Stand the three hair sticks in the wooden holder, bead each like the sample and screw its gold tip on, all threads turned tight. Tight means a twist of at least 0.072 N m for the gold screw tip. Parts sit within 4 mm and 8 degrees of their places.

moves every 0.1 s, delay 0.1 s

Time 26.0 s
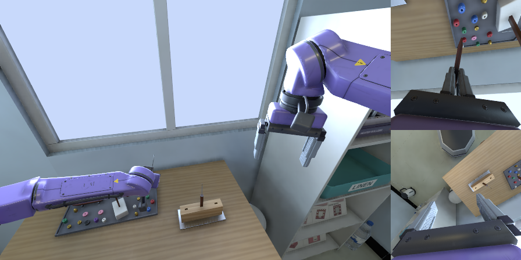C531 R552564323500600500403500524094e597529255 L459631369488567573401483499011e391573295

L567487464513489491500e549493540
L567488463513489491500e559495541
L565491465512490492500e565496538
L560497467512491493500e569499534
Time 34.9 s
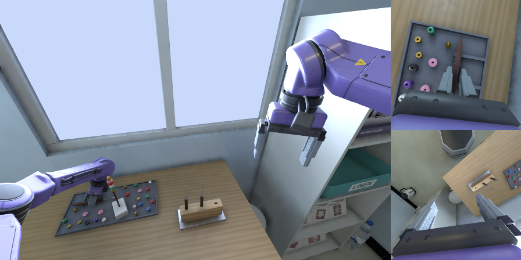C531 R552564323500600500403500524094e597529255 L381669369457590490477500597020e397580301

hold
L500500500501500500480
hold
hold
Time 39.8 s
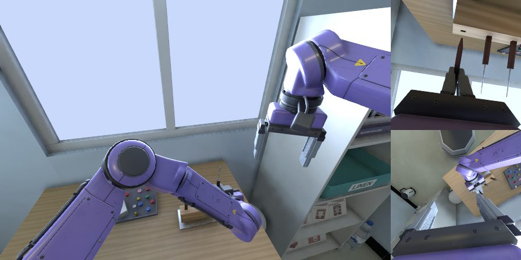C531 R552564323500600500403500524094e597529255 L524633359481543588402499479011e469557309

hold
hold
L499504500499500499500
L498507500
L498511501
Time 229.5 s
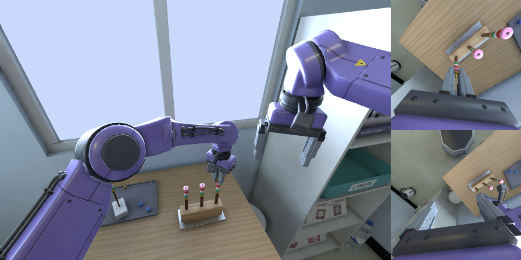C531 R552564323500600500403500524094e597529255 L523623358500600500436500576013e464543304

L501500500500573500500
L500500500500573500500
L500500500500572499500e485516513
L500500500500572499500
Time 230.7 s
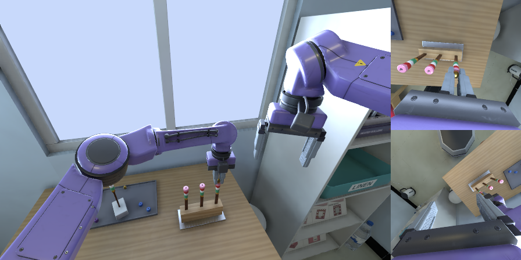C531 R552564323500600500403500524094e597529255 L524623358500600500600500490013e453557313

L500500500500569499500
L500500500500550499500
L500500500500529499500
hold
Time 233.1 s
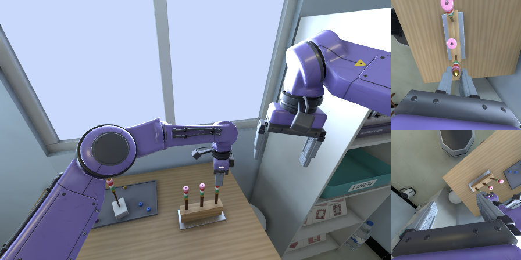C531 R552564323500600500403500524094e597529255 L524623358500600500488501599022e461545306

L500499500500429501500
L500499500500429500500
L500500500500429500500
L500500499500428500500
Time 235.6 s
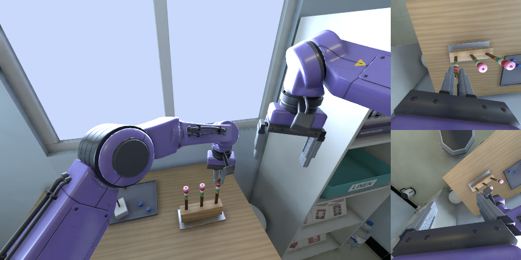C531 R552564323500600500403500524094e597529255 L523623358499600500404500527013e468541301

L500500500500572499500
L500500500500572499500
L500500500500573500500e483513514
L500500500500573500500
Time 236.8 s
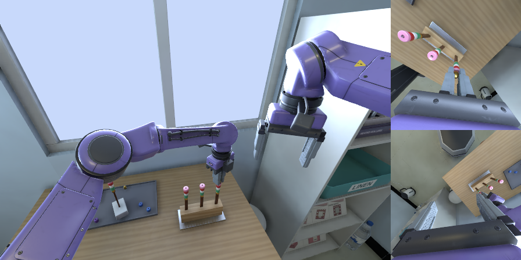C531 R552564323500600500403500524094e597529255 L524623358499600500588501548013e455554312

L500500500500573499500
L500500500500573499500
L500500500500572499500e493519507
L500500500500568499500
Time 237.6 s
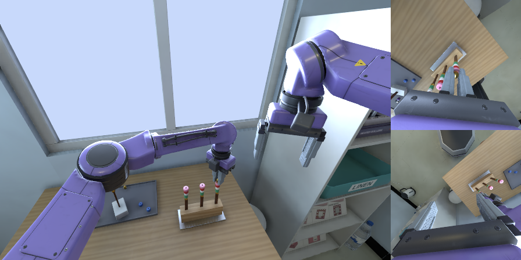C531 R552564323500600500403500524094e597529255 L524623358500600499568500427013e452562315

hold
hold
L500500499500498499510
L500500499500493499508
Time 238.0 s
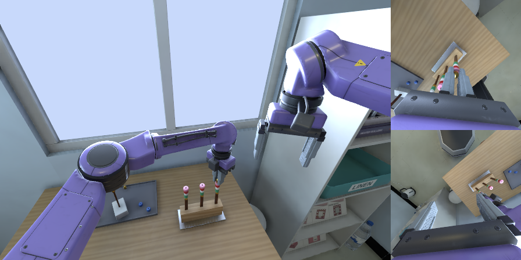C531 R552564323500600500403500524094e597529255 L524623358500600499567500425018e452562315

L500499500500475500500
L500499500500455500500e503492498
L500500500500439500500
L500500500500431500500
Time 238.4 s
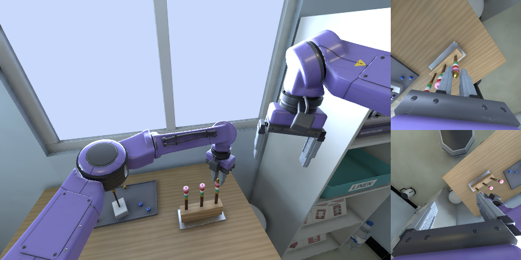C531 R552564323500600500403500524094e597529255 L524623358500600500585500448021e452560314

L500500499500429500500
L500499500500428501500
L500499500500428501500e509485493
L500499500500428500500
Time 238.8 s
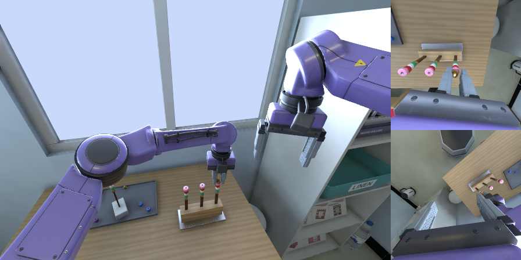C531 R552564323500600500403500524094e597529255 L524623358500600500598500522021e455554312

L500500500500428500500
L500500500500428500500
L500500500499428500500
L500499500499429500500
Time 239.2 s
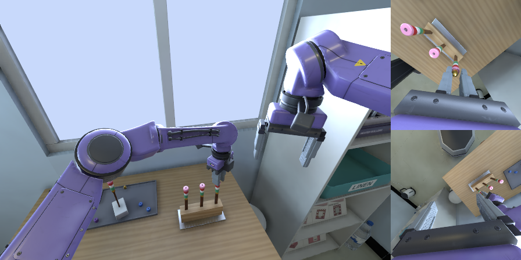C531 R552564323500600500403500524094e597529255 L524623358500600500553500585021e458549309

L500499500500429500500e512487490
L500499500500428500500
L500500500500428500500
L500500500500428500500
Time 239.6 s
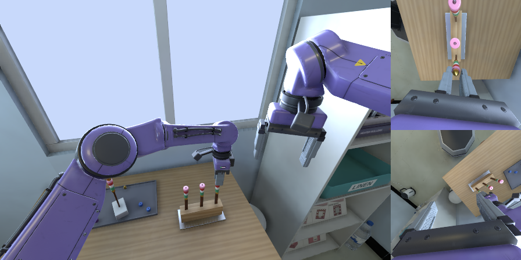C531 R552564323500600500403500524094e597529255 L524622358500600500478500598021e462544306

L500500500499428500500
L500499499499428500500
L500499500500428500500e515492489
L500500500500429501500
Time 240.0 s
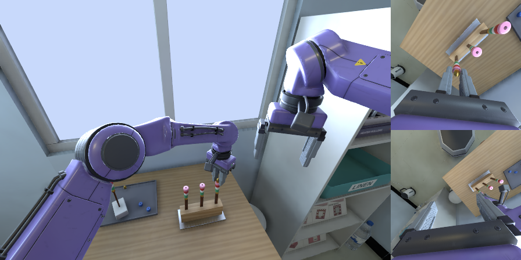C531 R552564323500600500403500524094e597529255 L524622358500600500416500554021e467541302

L500500500500429500500
L500500500500429500500
L500500499500428500500
L500499500500431500500
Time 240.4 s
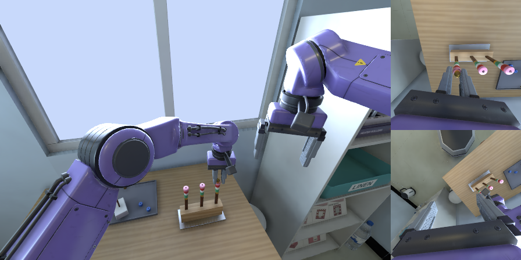C531 R552564323500600500403500524094e597529255 L524622358500600500402500479021e473539298

L500500500500450500500
L500499500500471500500
hold
L499500500500497500479
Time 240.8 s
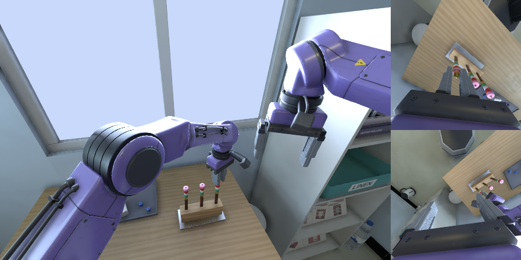C531 R552564323500600500403500524094e597529255 L524622358500600500426500432021e476539295

hold
L500500500500500500500
hold
L500500500500503500500
L500500500500522500500
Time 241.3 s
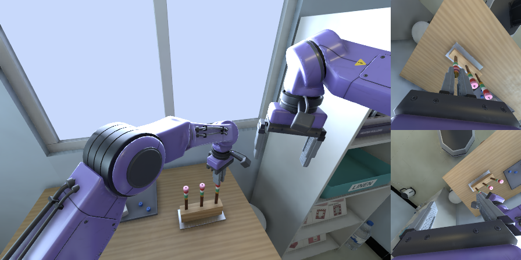C531 R552564323500600500403500524094e597529255 L524622358500600500427500431013e476539295

L500500500500543500500
L500500500500560500500
L500500500500568500500
L500500500500571500500e480505515
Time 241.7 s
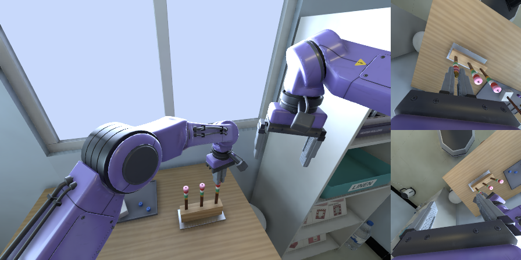C531 R552564323500600500403500524094e597529255 L524622358500600500405500469013e472539298

L500500500500572499500
L500500500500572499500
L500500500500572499500
L500500500500571499500
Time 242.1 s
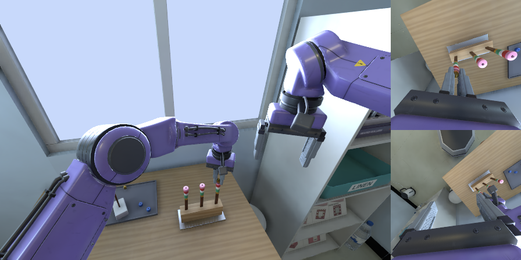C531 R552564323500600500403500524094e597529255 L523623358500600500411500545013e466542302

L500500500500571500500
L500500500500571500500
L500500500500572500500e483515513
L500500500500572499500
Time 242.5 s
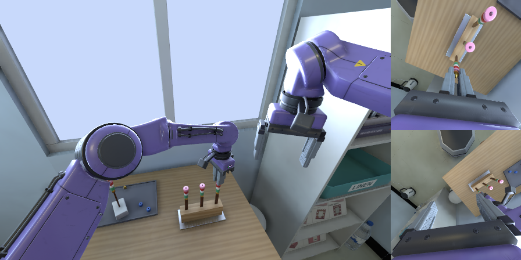C531 R552564323500600500403500524094e597529255 L523623358499600500468500595013e462545306

L500500500500572499500
L500500500500572499500
L500500500500572500500
L500500500500572500500
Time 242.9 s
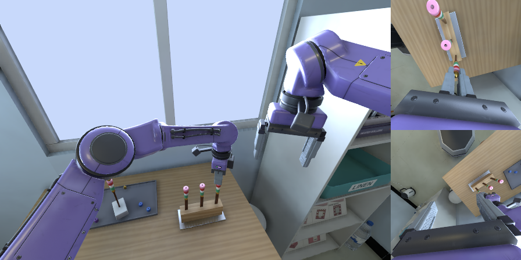C531 R552564323500600500403500524094e597529255 L524623358500600500544500590013e458550309

L500500499500572500500e489517509
L500500499500572499500
L500500499500569499500
L500500499500551499500
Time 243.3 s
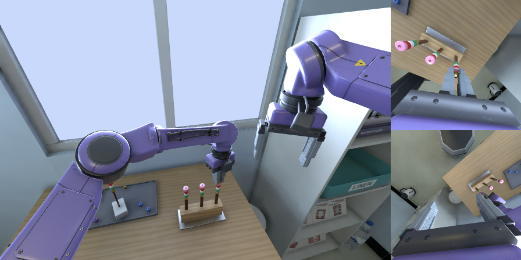C531 R552564323500600500403500524094e597529255 L524623358500600500594500533013e454555312

L500500498500530500500
L500500499
hold
hold
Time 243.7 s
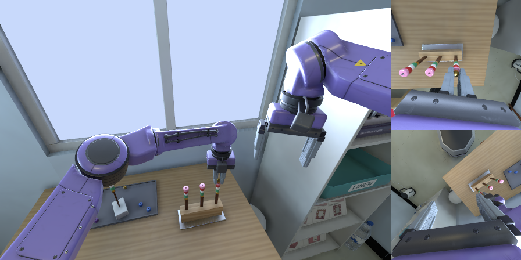C531 R552564323500600500403500524094e597529255 L524623358500600500600500499014e454556313

hold
L500500500500523500500
L500500500500546500500e494513504
L500500500500565500500
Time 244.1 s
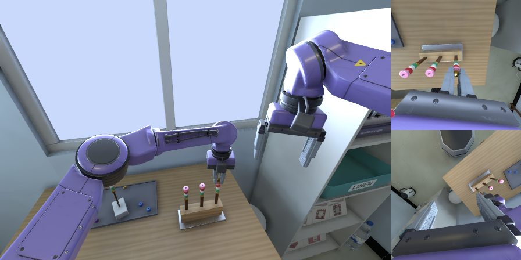C531 R552564323500600500403500524094e597529255 L524623358500600500598500480014e453557313

L499500500500568499500
L499500500500551499500
L500500500500531499500
L500500500
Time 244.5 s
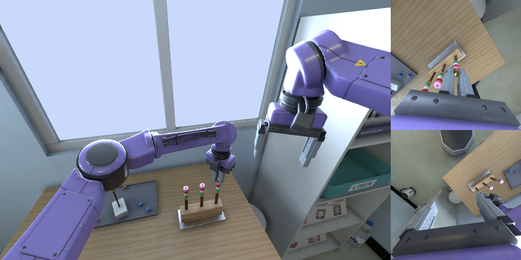C531 R552564323500600500403500524094e597529255 L523622358500600500572500430014e452562315

hold
hold
hold
L500500500500500500510
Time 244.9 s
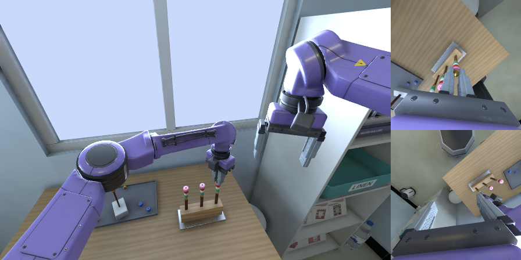C531 R552564323500600500403500524094e597529255 L524622358500600499567499426014e452562315

hold
hold
hold
L500497499
L500490499
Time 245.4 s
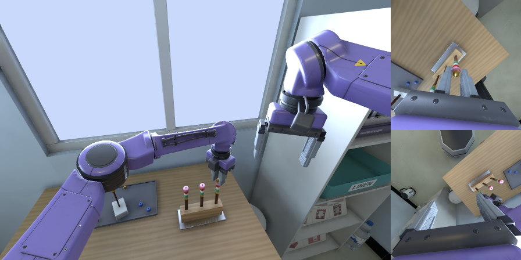C531 R552564323500600500403500524094e597529255 L524622358500600499567499426024e452562315

L498483500500497500500
L495477501500493500500e497491498
L489480503500487500500
L482487505500481500500
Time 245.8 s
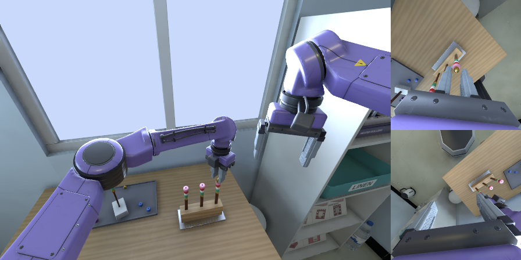C531 R552564323500600500403500524094e597529255 L522617358500600500571500430024e451559314

L474496506500477500500
L467503508500475500500
L462506508500474501500
L458509508500474501500
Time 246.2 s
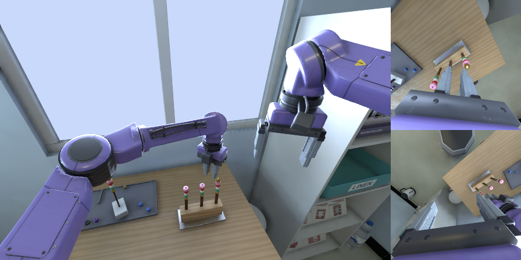C531 R552564323500600500403500524094e597529255 L513616361500600500587500450024e443556314

L455510508500474501500e465499498
L453512508500474500500
L451513509500474500500
L450514509499474500500
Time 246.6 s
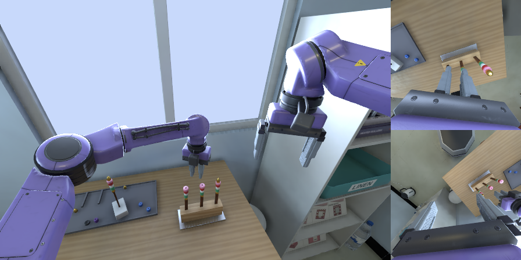C531 R552564323500600500403500524094e597529255 L499620363500600500597500477024e432556313

L449513509500474500500
L449514509500475500500
L449514509500475500500
L449514509500475500500e470505491
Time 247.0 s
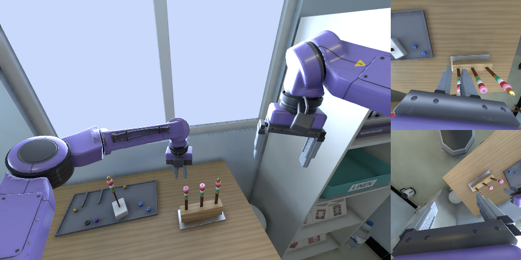C531 R552564323500600500403500524094e597529255 L483624366500600500600500505024e421556310

L449514509499474500500e471507491
L449514509499474501500
L449513509500474501500
L449514509500474501500
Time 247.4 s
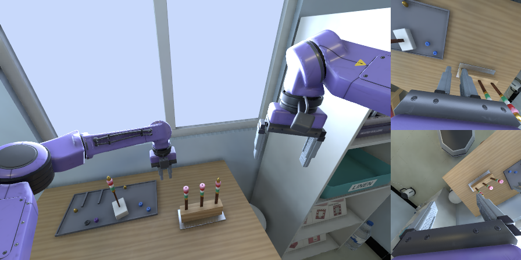C531 R552564323500600500403500524094e597529255 L465629369500600500593500536024e412558307

L449514508500474500500
L450514508500474500500
L449514508500475500500
L449514509500475501500e481509490
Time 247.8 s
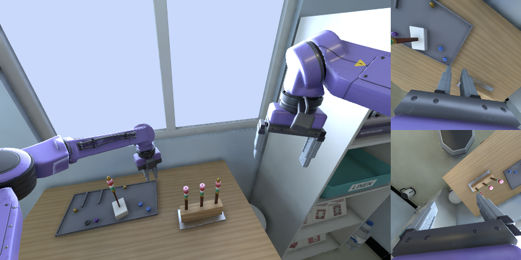C531 R552564323500600500403500524094e597529255 L451633372500600500582500558024e405560303

L449513509500474501500e482511491
L449513509500474501500e484511492
L450514509500474500500
L450516510500474500500
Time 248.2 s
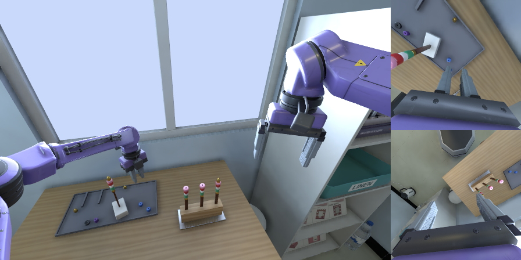C531 R552564323500600500403500524094e597529255 L435637374500600500562500578024e400563301

L452519512500474500500
L453521514500474500500
L456526518500475501500
L459532521500475501500
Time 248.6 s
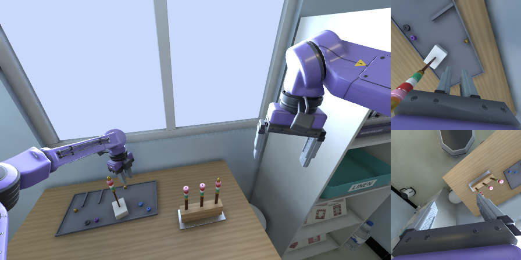C531 R552564323500600500403500524094e597529255 L420644379501600499537500593024e399566301

L467539525500476501500
L476545528501479500500
L486544525501485500500
L494537518501491500500
